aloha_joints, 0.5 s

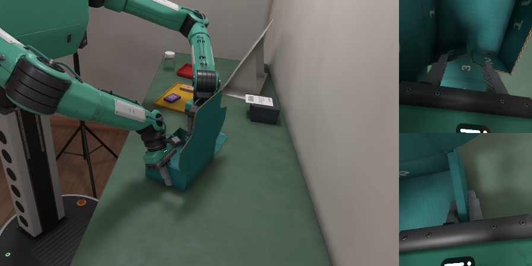R joints 80 3 -123 85 50 -57 100, 586 55 22, 44 4 -90, 9 -100 0, 11. L joints 63 49 -85 100 70 -78 -35, 556 263 85, 1 0 -100, -100 -5 -1, 62. Torso joints 840. Base. Camera 1031 -610 731, -40 74 -54, 84 54 11
[1.101, 0.849, -1.479, 1.738, 1.214, -1.363, -0.609, 0.57, 1.391, 0.058, -2.146, 1.481, 0.865, -0.988, 1.742, 0.10, 0.840, 0.000, 0.000, 0.000]

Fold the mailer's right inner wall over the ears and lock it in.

[1.062, 1.032, -1.382, 1.758, 1.383, -1.338, -0.308, 0.54, 1.392, 0.064, -2.145, 1.510, 0.805, -1.012, 1.787, 0.00, 0.838, 0.000, 0.000, 0.001]
